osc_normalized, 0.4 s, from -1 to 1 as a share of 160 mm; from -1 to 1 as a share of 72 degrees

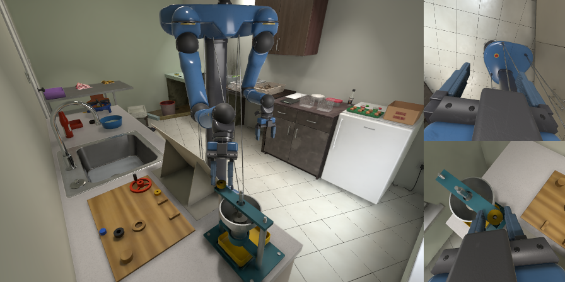R 730 -256 231, 60 -24 -76, -37 -93 0, 40. L 226 205 77, 10 0 -99, 0 -100 0, 94. Base. Camera 1199 -422 634, -85 25 -46, 29 96 -2

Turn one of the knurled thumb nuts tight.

[0.009, -0.001, -0.006, 0.061, 0.167, 0.057, 0.15, 0.000, 0.000, 0.000, 0.000, 0.000, 0.000, -1.00, 0.000, 0.000, 0.000]
